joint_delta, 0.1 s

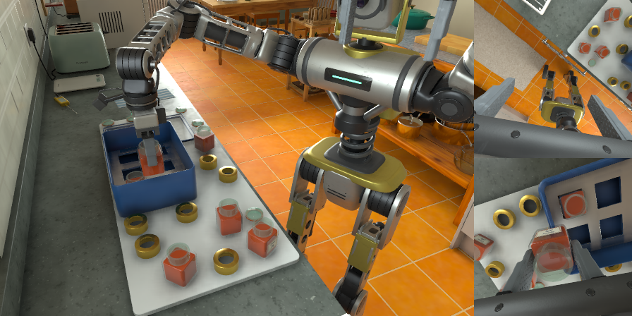R joints 120 43 -121 85 -68 83 -117, 502 -266 183, 0 0 -100, -49 -87 0, 53. L joints 163 21 -132 73 -28 108 -144, 369 163 480, 0 0 -100, 0 -100 0, 110. Torso joints 471. Base. Camera 878 343 615, -62 -56 -54, -67 74 -1

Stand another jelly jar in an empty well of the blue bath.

R515570484507479514432490 L501500500500500500500500
